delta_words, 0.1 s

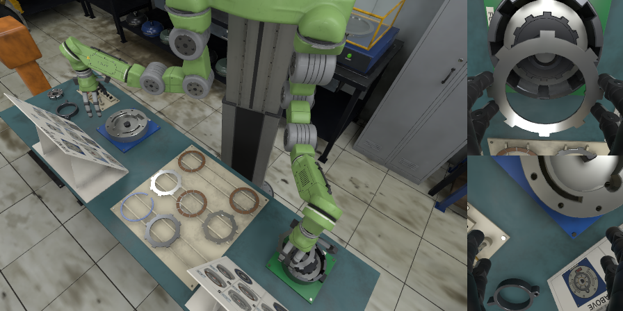R -562 807 909, 0 100 0, 13 0 -99, 126, tips 18 -74 147, 18 74 147, -18 74 147, -18 -74 147. L 242 830 292, -1 100 1, -62 0 -78, 110, tips 19 64 147, 18 -63 147, -18 -61 147, -18 62 147. Base. Camera 917, 4 78 62, 100 -5 0

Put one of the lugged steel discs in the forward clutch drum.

R right 1i500500500m500500500r500500500 L right 30 up 1 near 23 tipnear 1 cw 1 tipright 1 close 15t500491502i500516502m500516502r500483502 B500500500
